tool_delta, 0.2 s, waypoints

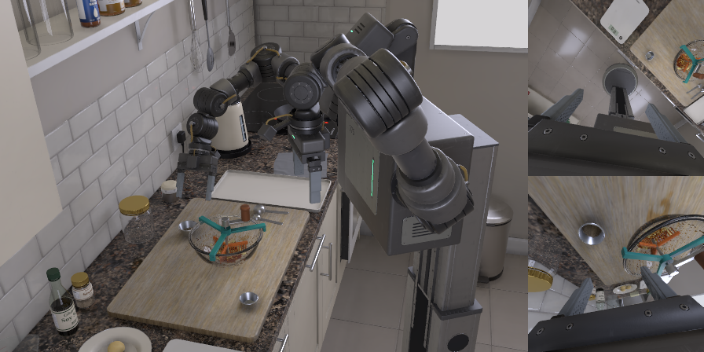R -253 892 1528, -16 82 -55, 95 -2 -30, 84. L 58 599 1057, 0 100 0, -21 0 98, 110. Base. Camera 1063, -2 48 88, 100 5 0

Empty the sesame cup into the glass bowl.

R531477500488464484500 L501499500 B500500500
